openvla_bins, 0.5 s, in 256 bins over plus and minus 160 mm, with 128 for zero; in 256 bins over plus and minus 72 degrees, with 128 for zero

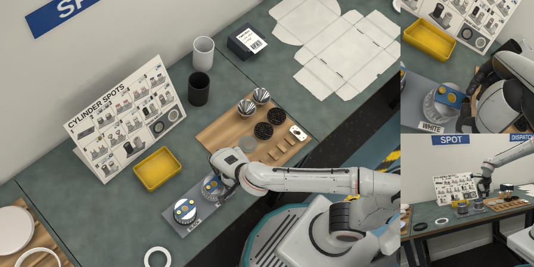R 73 156 1577, -2 45 89, -53 -76 37, 7, tips 24 46 155, 25 87 157, 9 61 105, -14 57 94, -31 55 85. Base. Camera 1566, 4 -45 -89

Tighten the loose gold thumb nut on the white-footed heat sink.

127 127 128 130 106 85 12 128 128 128 128 128 128 128 128 128 128 128 128 128 128 128 128 128 128
